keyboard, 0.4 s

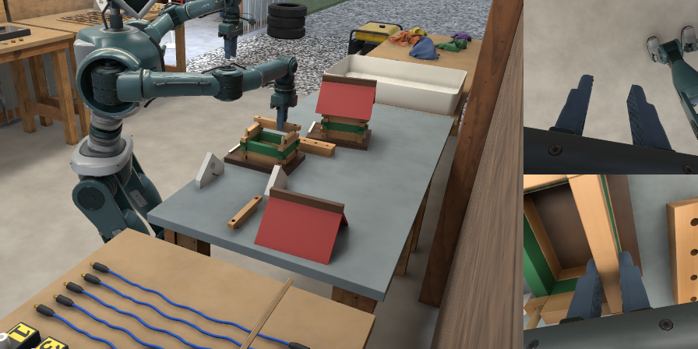R 90 613 1534, -1 100 0, 44 0 90, 17. L -105 454 1853, -1 100 0, -45 0 -89, 35. Base. Camera 736, 2 47 89, 100 -4 0

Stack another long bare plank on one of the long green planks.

R> f6 w1 x17
